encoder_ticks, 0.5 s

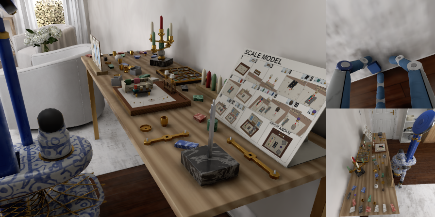R joints -93 111 -19 46 40 28 122, 115 469 21, 1 0 -100, 54 -84 0, 46, tips 0 -31 147, 27 15 147, -27 16 147. Torso joints 140. Base. Camera 21 -1189 1231, 42 81 -40, 89 -46 0
989,3315,1832,2566,2499,2362,3431,46,0,-31,147,27,15,147,-27,16,147,140,0,0,2048

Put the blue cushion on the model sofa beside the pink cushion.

990,3319,1831,2560,2499,2364,3434,39,0,-26,147,21,12,147,-27,15,147,140,0,0,2048
